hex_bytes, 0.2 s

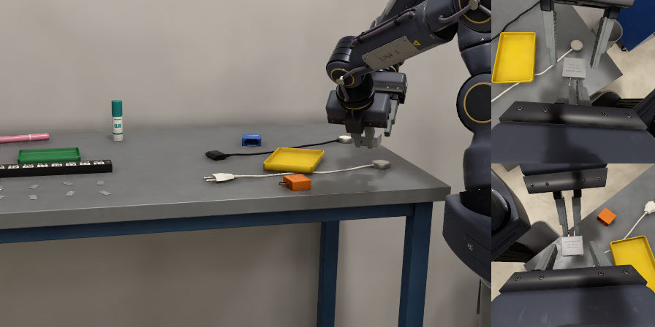R 253 347 1559, -23 77 -60, -93 0 36, 64. L 237 363 1514, 24 77 59, 93 -1 -36, 13. Camera 1304, 0 26 96, 100 -2 0

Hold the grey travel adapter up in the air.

8408667227BE7E68586C07FD8057FE800800800FF4
